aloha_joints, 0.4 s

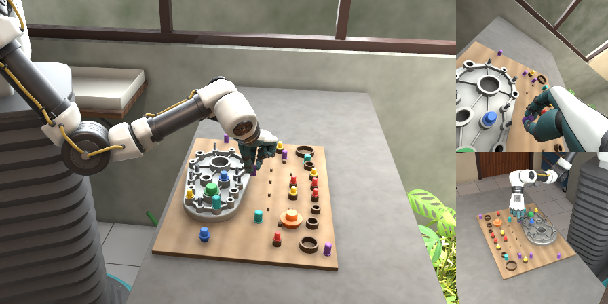R joints 25 13 88 39 -81 -40, 551 -234 98, 5 3 -100, 73 68 6, 4, tips 15 37 124, 24 55 125, 7 57 125, -10 40 60, -21 39 55. Torso joints 418. Base. Camera 205 -1111 687, 26 82 -50, 95 -30 0
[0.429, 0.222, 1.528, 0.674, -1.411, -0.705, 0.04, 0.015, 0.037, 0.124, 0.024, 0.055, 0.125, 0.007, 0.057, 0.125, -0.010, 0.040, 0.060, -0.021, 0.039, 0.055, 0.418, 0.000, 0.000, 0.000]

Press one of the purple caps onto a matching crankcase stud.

[0.124, 0.476, 1.916, 0.880, -1.389, -0.529, 0.00, 0.017, 0.052, 0.119, 0.022, 0.048, 0.122, 0.006, 0.050, 0.122, -0.010, 0.041, 0.057, -0.021, 0.040, 0.053, 0.418, 0.000, 0.000, 0.000]
